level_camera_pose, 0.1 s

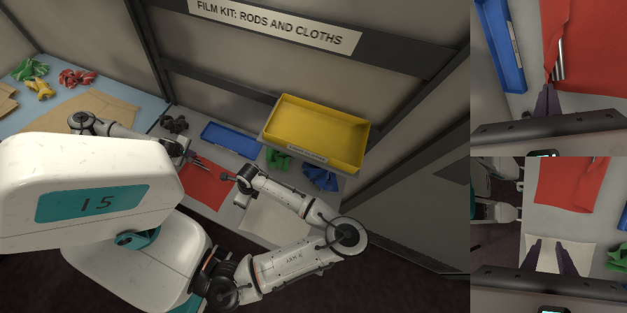R 36 860 272, 0 100 -1, 44 1 90, 37. L -222 920 539, 19 89 41, -40 45 -80, 2. Base. Camera 973, -1 87 49, 100 1 0
R509715318500600499544501590037 L445730385519589541460545420002 B500500500

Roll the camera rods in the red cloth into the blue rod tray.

L442731382523585547462553424000
